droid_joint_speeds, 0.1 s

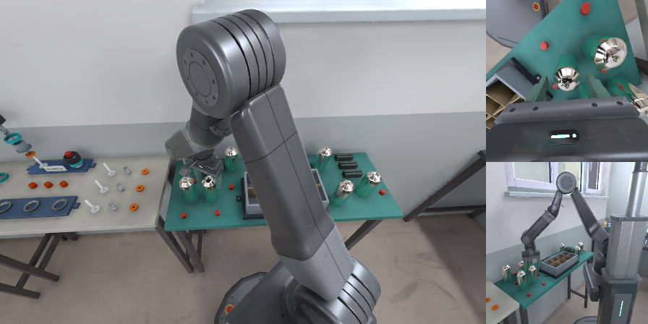R joints -95 44 91 0 45 72, 83 488 118, 0 0 -100, -38 92 0, 74. Torso joints 487. Base. Camera -120 62 745, 43 50 -75, 76 -65 0

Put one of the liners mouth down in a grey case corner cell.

[-0.01, 0.15, 0.02, 0.00, -0.17, 0.01, 0.33, 0.000, 0.000, 0.000, 0.00]
